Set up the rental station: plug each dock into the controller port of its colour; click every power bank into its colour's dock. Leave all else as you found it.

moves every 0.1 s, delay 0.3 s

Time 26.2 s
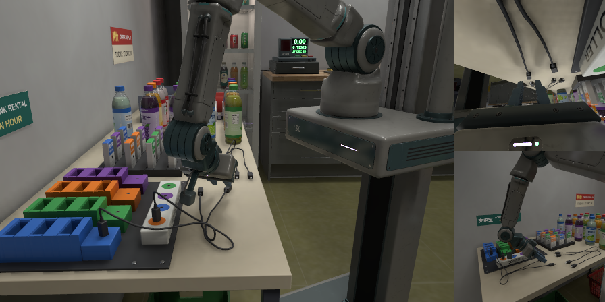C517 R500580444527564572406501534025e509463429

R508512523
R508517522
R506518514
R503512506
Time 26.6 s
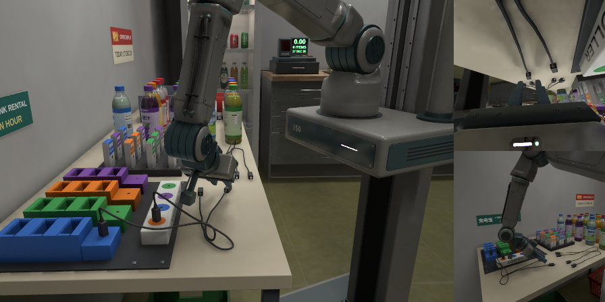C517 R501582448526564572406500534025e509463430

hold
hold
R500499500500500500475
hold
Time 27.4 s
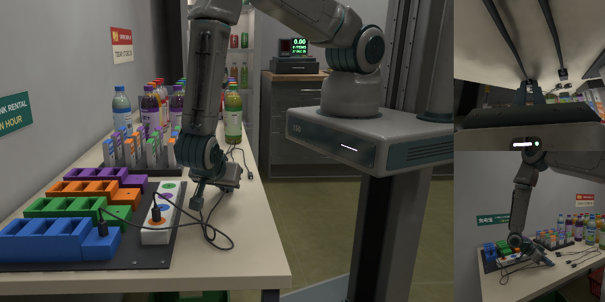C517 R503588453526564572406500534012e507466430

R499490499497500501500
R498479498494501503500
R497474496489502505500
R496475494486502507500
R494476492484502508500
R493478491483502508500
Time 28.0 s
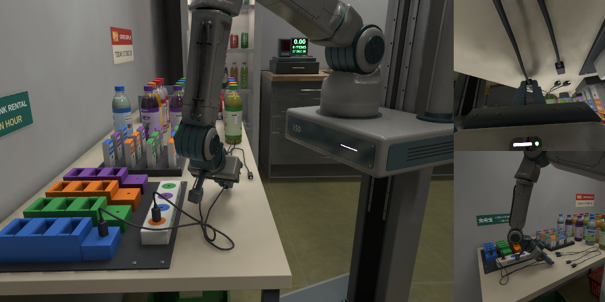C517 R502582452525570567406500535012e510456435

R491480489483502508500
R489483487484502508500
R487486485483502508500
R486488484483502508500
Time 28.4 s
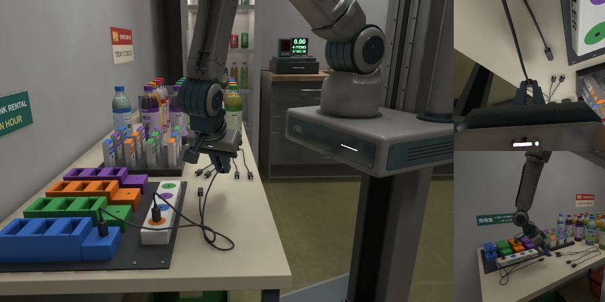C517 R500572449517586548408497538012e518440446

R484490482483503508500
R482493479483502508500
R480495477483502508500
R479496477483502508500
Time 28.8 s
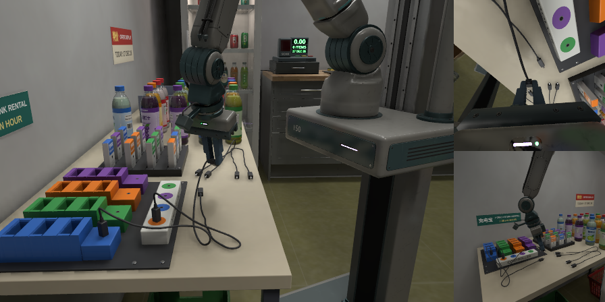C517 R494566442507597524409496542012e524432456

R478497476483502508500
R478497476483502509500
R478498477483502509500
R480500478483502508500
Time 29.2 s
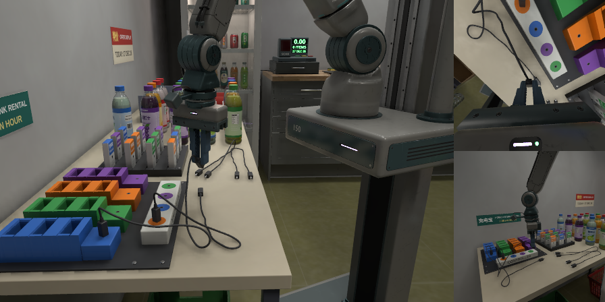C517 R485564432495600499411496546012e523431462

R481503479483503508500
R483506481483503508500
R486510484483502508500
R488513487483502508500
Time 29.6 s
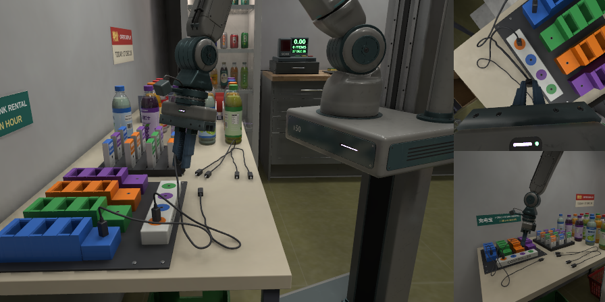C517 R476564422482595475413497550012e519434469

R491516489484502508500
R494516492487501507500
R497510495492501504500
hold
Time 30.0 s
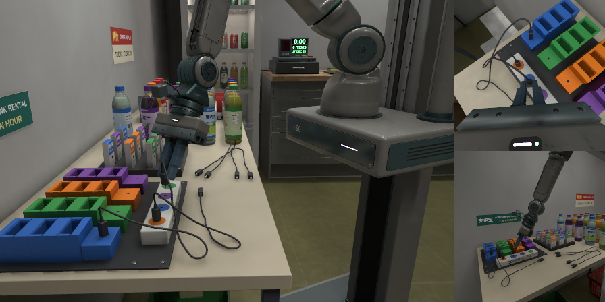C517 R470569415470583454416499554012e510443476

hold
R500500500
R500502500
R501507501
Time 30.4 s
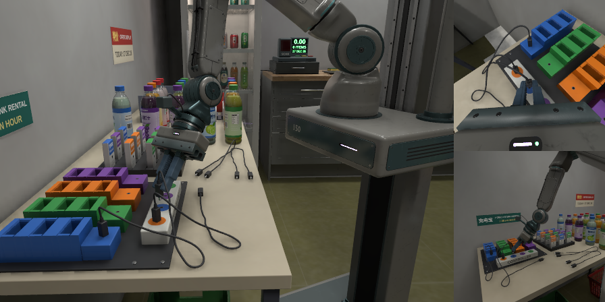C517 R468572413465576446416500555012e506447478

R501513500
R500515500
R500514501
R500513501
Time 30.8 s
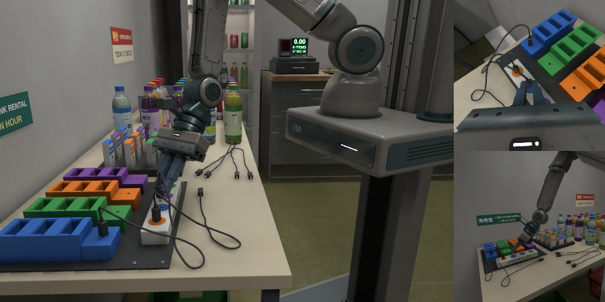C517 R469574414465577446416500555012e504450477

R500515501501500500500
R500513501
R500510501
R500505501
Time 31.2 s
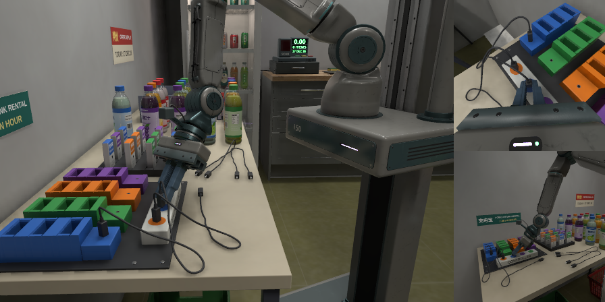C517 R469579413464576445416500554012e502453476

R500500501
R500499501
hold
hold
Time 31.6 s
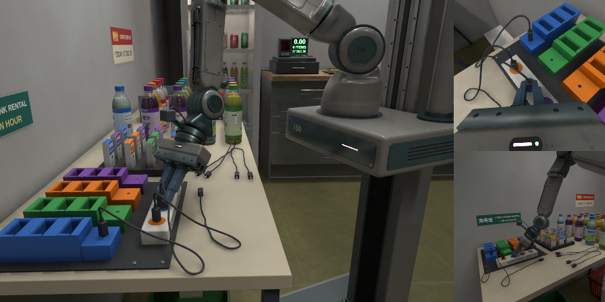C517 R469579413464575445416500554012e502453476

R500499501500500500513
hold
hold
hold
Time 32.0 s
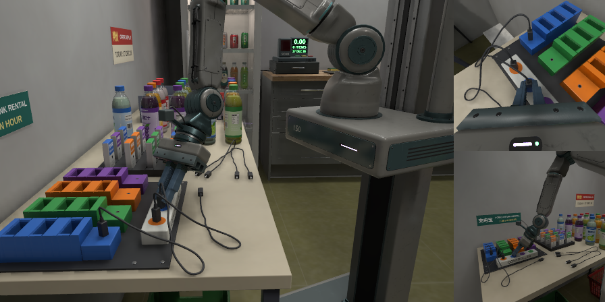C517 R469579413465576446416500554012e503452476

R502494503
R506483508
R509476511503499499500
R508477511509497497500
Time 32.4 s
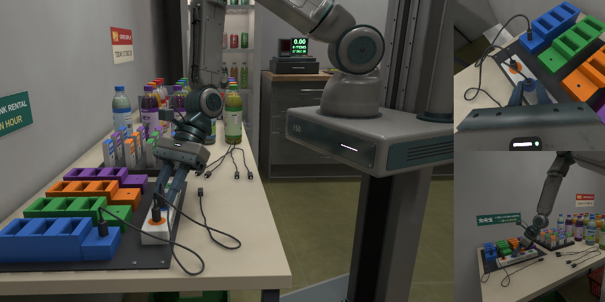C517 R469578414465576446416500555025e503451477

R506480508514495496500
R505482507516494496500
R505484507517494496500
R505485507518495495500
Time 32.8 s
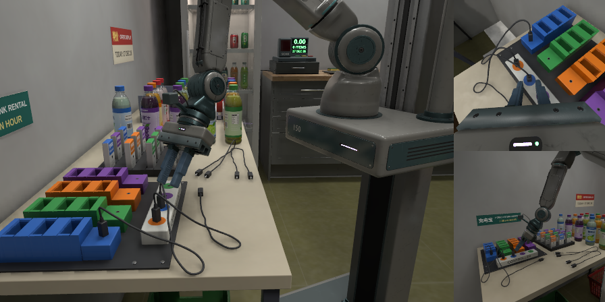C517 R472569418468582452415497552025e513440476

R506487508518495495500
R507489509518494496500
R507492511518494496500
R508494511518495495500
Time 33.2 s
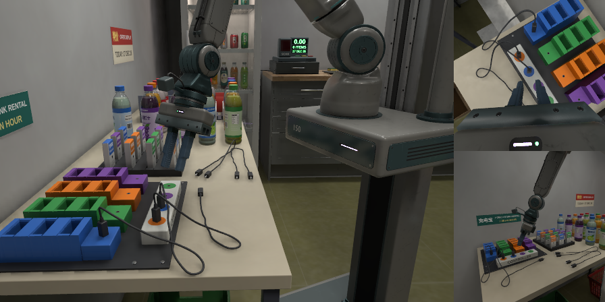C517 R474562421478593472410491543025e522431468

R509498512518495495500
R511503513518494496500
R511508513518494496500e497507481
R510511513518494495500e493511481
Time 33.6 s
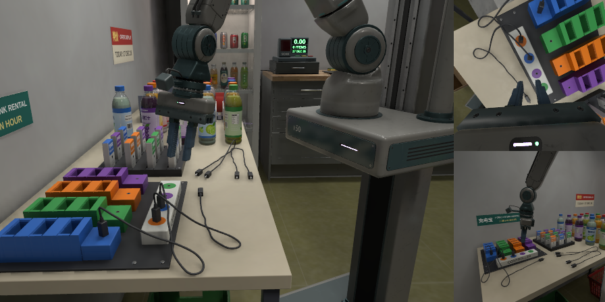C517 R478558426486599497406488532025e526429459

R509514513517495495500
R508516510517495496500
R507516508518494496500
R505517508518494495500
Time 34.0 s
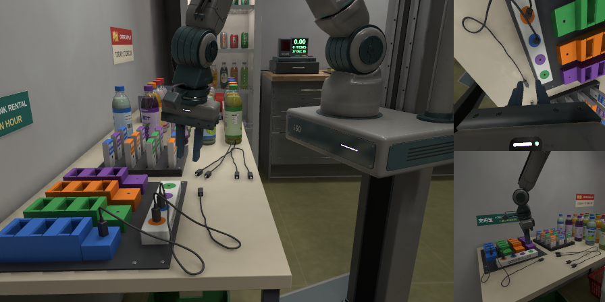C517 R482562432492597522403487520025e524433450

R503517508518495495500
R503517507518494496500
R503517505517494496500
R502518505517494496500
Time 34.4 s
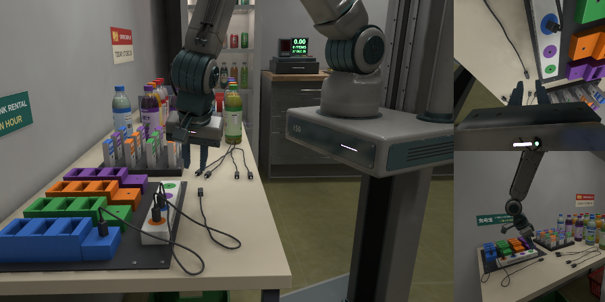C517 R485569436496589546401491509025e519443438

R501517505517495496500
R501515504516495496500
R501511503511496497500
R501505502505498499500
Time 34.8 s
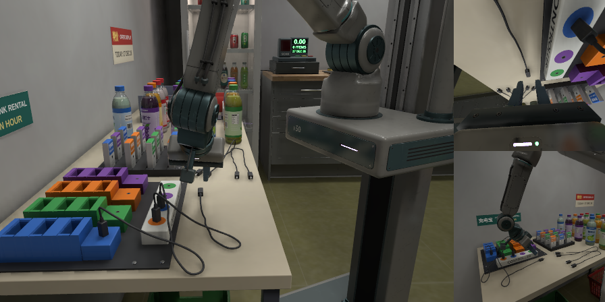C517 R486577438496574567400496498025e516457426

hold
hold
hold
R500506512
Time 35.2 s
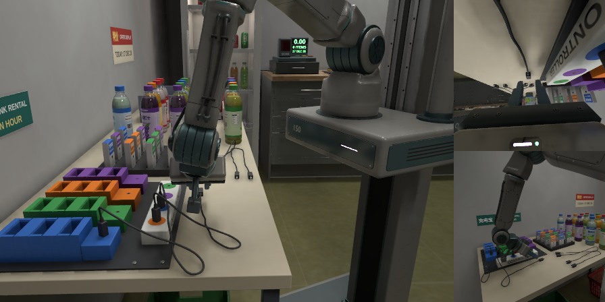C517 R486580439495564577400500494025e515463422

R499512523
R499517523
R499518516
R500512508
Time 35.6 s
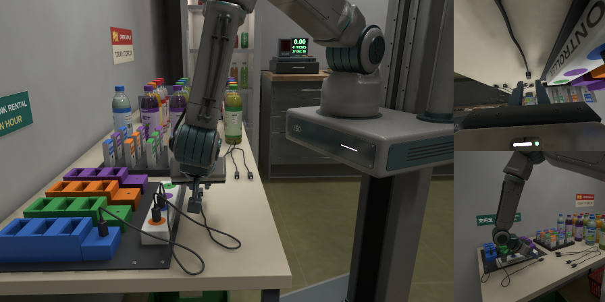C517 R486582443495564577400500494025e513464423

hold
hold
R500499500500500500475
hold
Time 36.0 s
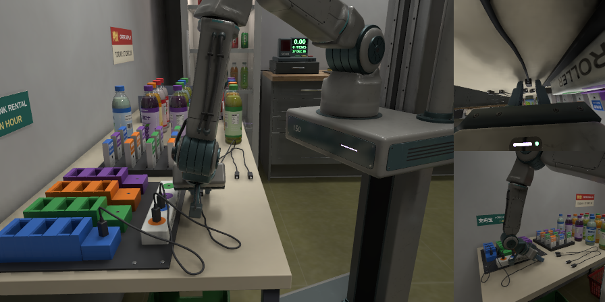C517 R486588448495564577400500494025e511467423

R500500500
hold
hold
hold
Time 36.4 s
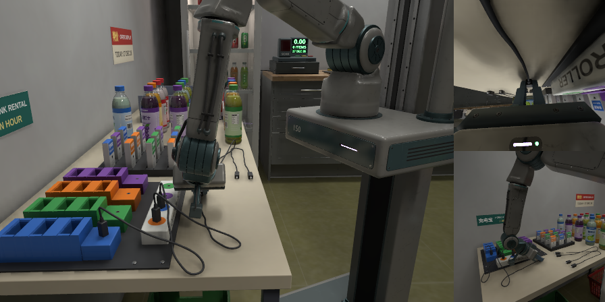C517 R486588448495564577400500494012e512467423

R499489499497500500500
R498477498493500499500
R497471498488501499500
R496471498484501499500
R495471496482500499500
R495471495481500499500
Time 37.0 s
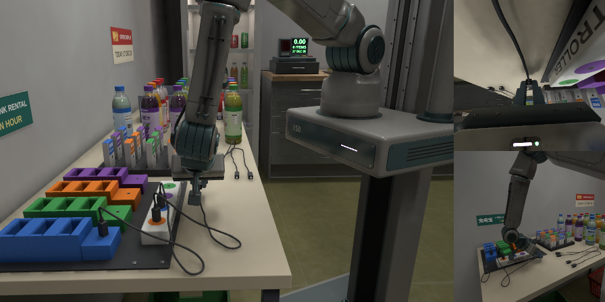C517 R485580448496572570400500494012e513457429

R493473495482501499500
R490476495482501499500
R486480494481501499500
R483483493481500499500
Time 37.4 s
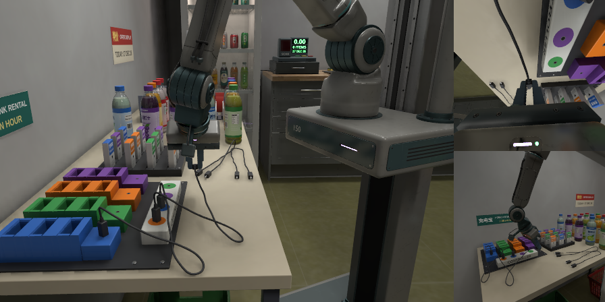C517 R483568446497588548400500494012e519440446

R479487492481500499500
R476490491481501499500
R472493490481501499500
R470496490482500499500
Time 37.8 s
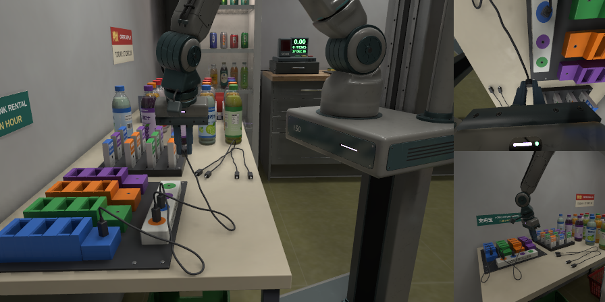C517 R476560443499598521400500495012e520434462

R469497490482500499500
R469498490481501499500
R471500491481501500500
R474504491481500500500
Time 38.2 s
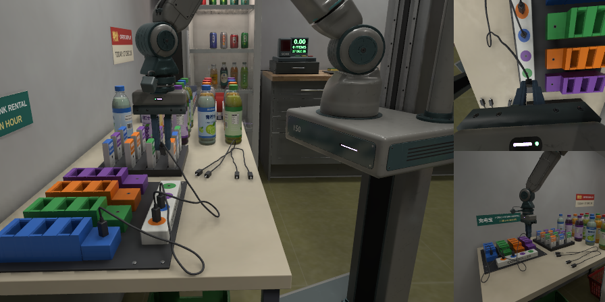C517 R463558438500600494400500496012e515438477

R479509491481500499500
R483514493481501499500
R487519494481501499500
R491523494481500500500
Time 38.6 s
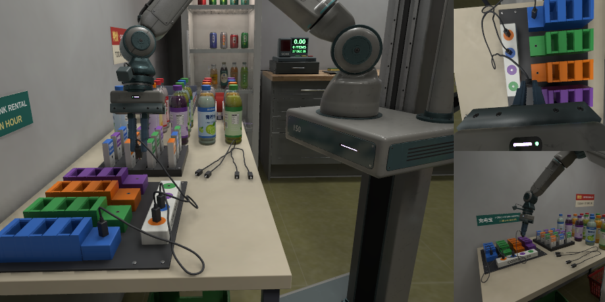C517 R452560434501594466400500496012e507449493

R494525495483500500500
R496522496485501499500
R498513498491501499500
R500504499497500500500
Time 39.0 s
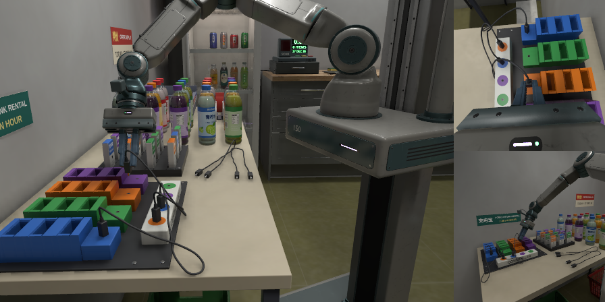C517 R447569432501581442400500497012e501469509

R501500499
hold
hold
R501507500
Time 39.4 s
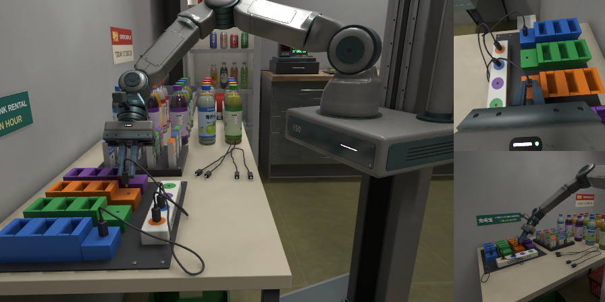C517 R447572431501576436400500497012e500476514

R501514501
R500516501
R500513501
R500513500500500500500
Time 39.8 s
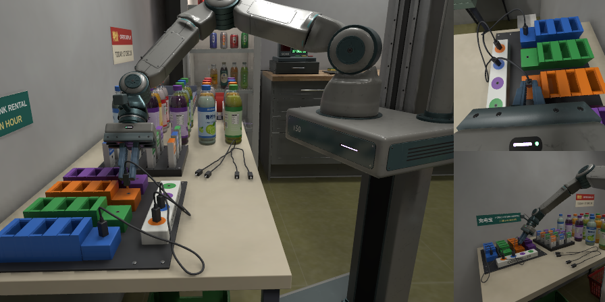C517 R447575431502577436400500497012e500478514

R500516500
R500515500
R500511500
R499506500
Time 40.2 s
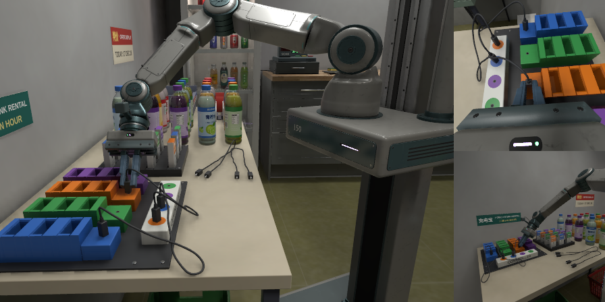C517 R447579431502575434400500497012e499482515

R500501500
R500500500
hold
hold
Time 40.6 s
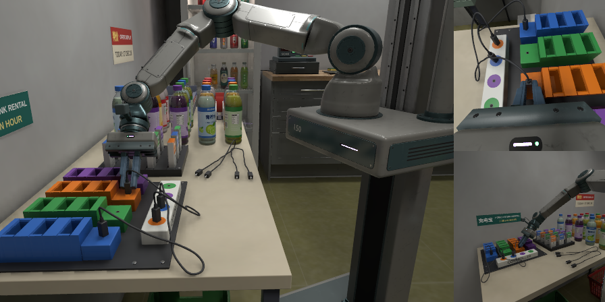C517 R447579431502576435400500497012e499482515

R499499500501500500513
hold
hold
R501500500
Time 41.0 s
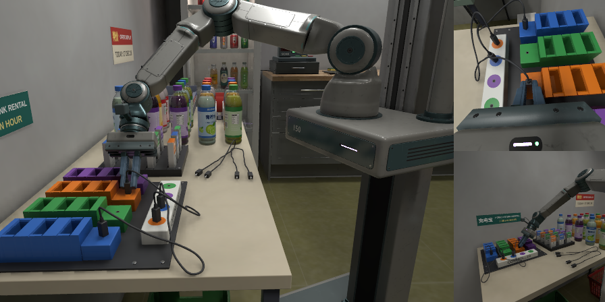C517 R447578431502576435400500497020e499481514

R501494504
R500484512
R502479516500502497500
R505482515500506492500
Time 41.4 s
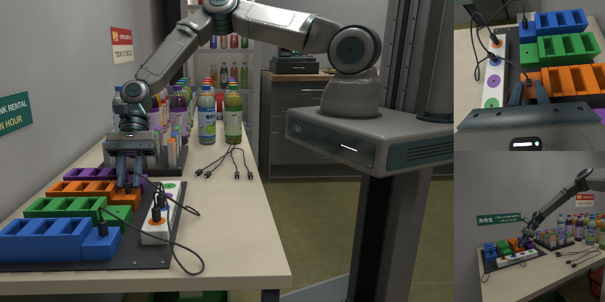C517 R447577432502577436400500497025e499480514

R509488511500509488500
R510492510501510486500
R511494511501511485500
R511495511501511484500
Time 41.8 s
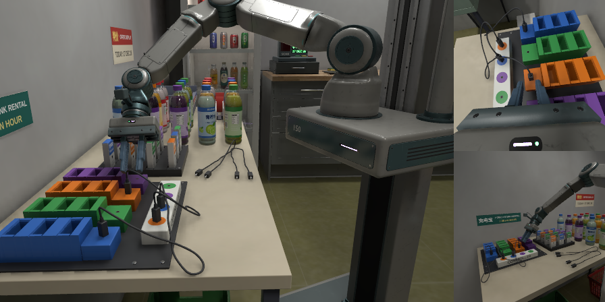C517 R449570438504576435401510505025e503473517

R511496511501511485500
R511496510501512485500
R512496511501512485500e505494504
R511497512501512486500e505495505
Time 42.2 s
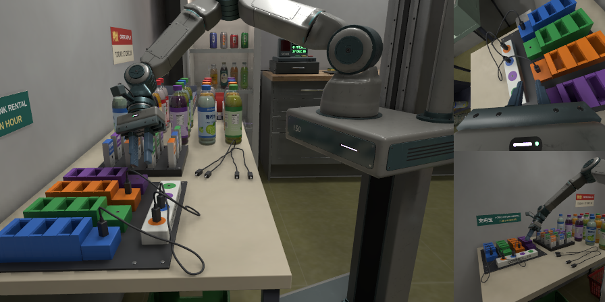C517 R454568442511576435408532522025e505469518

R510497511501512486500e505494504
R510498510502512485500e504494502
R511498511502512485500e505494502
R511498511501512486500e505494502
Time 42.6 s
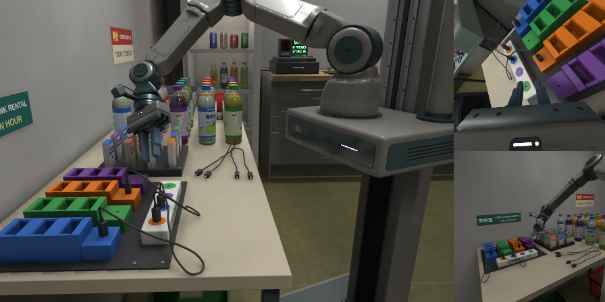C517 R459566447515574434423550538025e508466519

R511498511501513486500
R511499510502513486500
R510500510502512487500
R510500511501512487500
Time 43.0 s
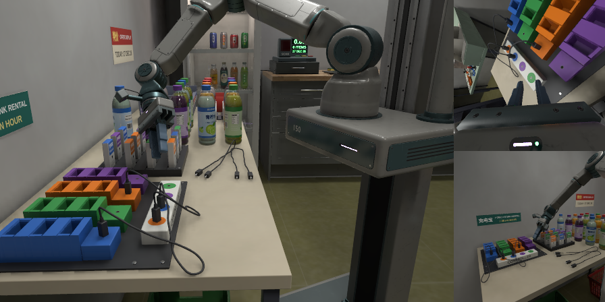C517 R463565452518571432444564553025e510463520

R511500511501513486500
R511500511502513486500
R510500510502513487500
R510500510501513487500
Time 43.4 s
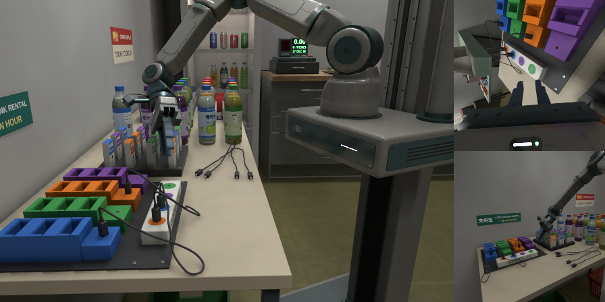C517 R468565457520569430470572562025e512461522

R510500511501513487500
R510500511502514487500
R510500510502514487500
R510500511501514487500
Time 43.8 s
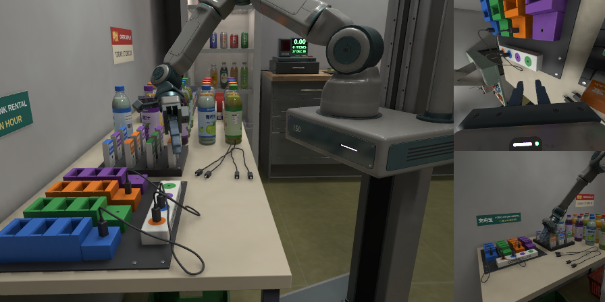C517 R472565461519567428497574567025e514459523

R510500510501514487500
R509501510501514488500
R509501510501513488500
R509501511501514487500
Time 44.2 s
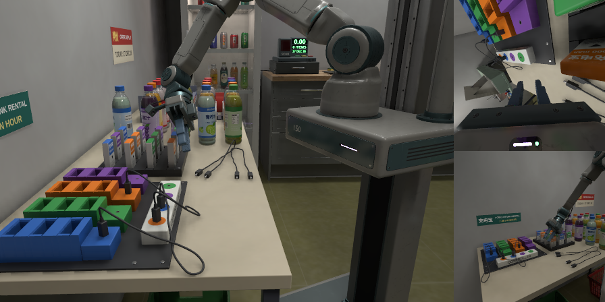C517 R477565466516565426526570566025e517456524

R509501511501514488500
R509501510501514488500
R508502509501515488500
R508503509500515488500
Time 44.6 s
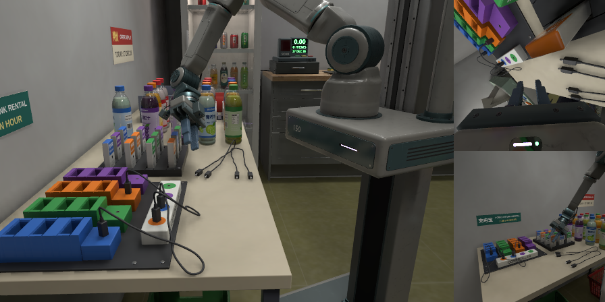C517 R481566470512563423552562559025e520454526

R508504510500515489500
R507505509501514489500
R507506508501514488500
R507506507500515488500
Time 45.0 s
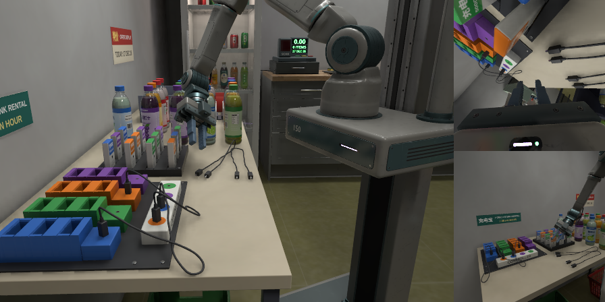C517 R484567474506562422574550545025e522453527

R506507508500516489500
R506507509500516490500
R506508508500515490500
R505509507500515489500
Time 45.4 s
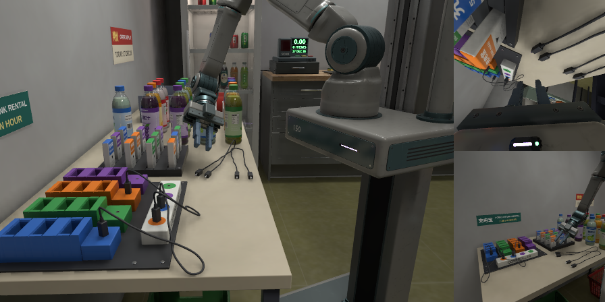C517 R487569478499562422590535526025e524453529

R505509507499516489500
R504510507499516490500
R505511507499516491500e506506512
R504512506500516491500e506507512
